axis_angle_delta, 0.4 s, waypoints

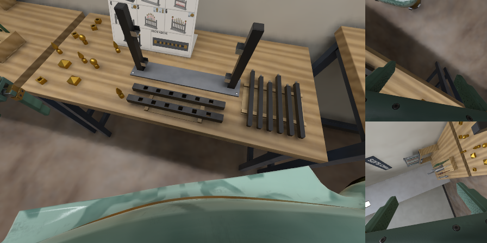R 552 39 529, 63 74 -23, -22 -12 -97, 110. L 401 368 212, 0 0 -100, 0 100 0, 110. Base. Head -8 65. Camera 173 -9 524, 42 -6 -90, -14 -99 0

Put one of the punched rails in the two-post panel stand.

right position: 3.8 -3.1 -7.3; rotation: 0.14 0.77 -0.62 44.8
left position: 0.0 0.0 0.0
